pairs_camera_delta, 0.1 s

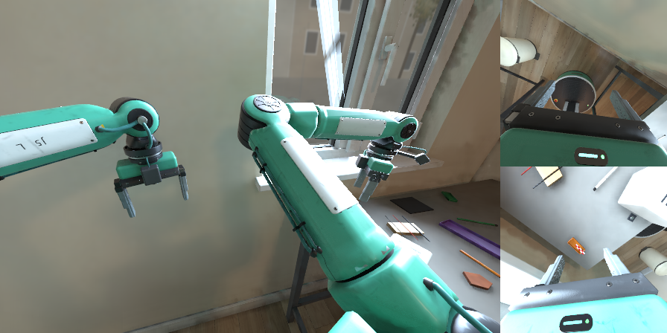R 361 77 543, -12 89 45, -35 38 -85, 78. L -226 90 418, 0 90 44, 85 -23 48, 110. Base. Camera 473, 0 -90 -44

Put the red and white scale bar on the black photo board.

R: position x=-31 y=+23 z=+30 rotation rx=+0.9 ry=-10.3 rz=-2.9 grip=-7 | L: position x=+0 y=+0 z=+0 | base forward=+0 left=+0 turn_left=+0.0
